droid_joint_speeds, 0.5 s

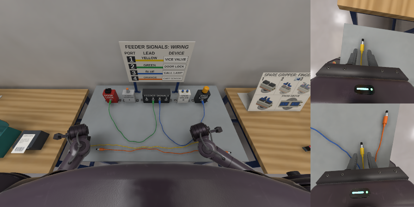R joints -10 45 -42 120 39 -98 89, 323 -285 58, 9 -41 -91, -98 -22 0, 30. L joints -30 28 1 116 38 -89 67, 296 436 57, -2 42 -91, 100 5 0, 30. Torso joints 874. Base. Head 0 55. Camera 125 0 724, 57 0 -82, 0 -100 0

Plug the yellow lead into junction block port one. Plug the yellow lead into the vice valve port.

[-0.06, -0.06, 0.07, -0.09, 0.02, 0.09, -0.08, 0.72, 0.02, -0.09, 0.04, -0.09, -0.03, 0.09, -0.06, 0.73, 0.000, 0.000, 0.000, 0.000, 0.00, 0.00]
